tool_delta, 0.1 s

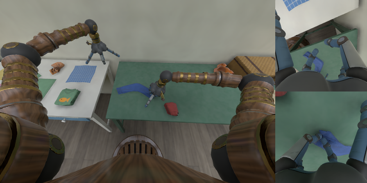R 144 727 447, -16 98 10, -83 -19 53, 0, tips 0 -9 180, 140 0 162, 0 11 180, -140 0 162. L -318 559 721, 0 100 0, -34 0 94, 36, tips 0 28 179, 146 0 157, 0 -28 179, -146 0 157. Base. Head 0 56. Camera 1548, 0 83 55, 100 0 0

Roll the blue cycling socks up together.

R500500503500500500499t500511494i492500506m500485492r508500506 L500500500500500500501t500500500i499500500m500500500r500500500 B500500500
